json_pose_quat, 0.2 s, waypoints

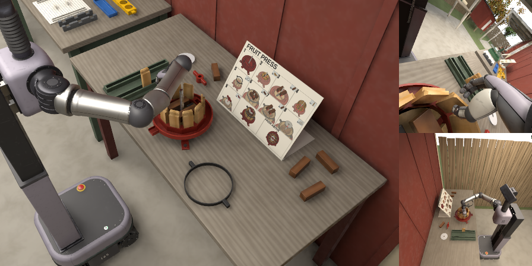R 487 -138 151, 0 -1 -100, -20 98 -1, 27, tips 13 20 104, 20 59 105, 6 59 106, -8 34 56. Base. Camera -82 -1151 1245, 38 52 -77, 81 -59 0
{"arm": {"position": [0.487, -0.138, 0.151], "rotation": [0.001, 0.100, -0.995, 0.004], "gripper": 0.027, "thumb": [0.013, 0.020, 0.104], "index": [0.020, 0.059, 0.105], "middle": [0.006, 0.059, 0.106], "ring": [-0.008, 0.034, 0.056]}, "base": [0.000, 0.000, 0.000]}

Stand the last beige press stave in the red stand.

{"arm": {"position": [0.487, -0.137, 0.190], "rotation": [0.000, 0.044, -0.999, 0.005], "gripper": 0.030, "thumb": [0.012, 0.018, 0.105], "index": [0.020, 0.061, 0.105], "middle": [0.006, 0.061, 0.106]}}
